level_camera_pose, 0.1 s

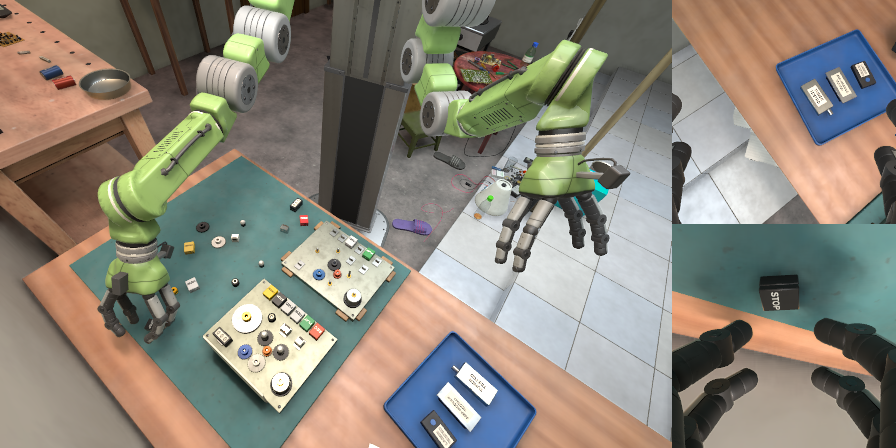R -317 618 205, -10 84 -53, 98 1 -18, 39, tips 18 -28 147, 18 27 147, -18 27 146, -18 -27 146. L 367 398 265, 15 77 -62, -97 0 -24, 126, tips 18 74 147, 18 -74 147, -18 -74 147, -18 74 147. Base. Camera 1518, 6 80 60, 100 -8 0
R421654301490584447598501482039t500500500i500500500m500500500r500500500 L592599316515577438403500476126t500500500i500500500m500500500r500500500 B500500500

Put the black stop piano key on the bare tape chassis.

R421657302491584446599500484039m500499500
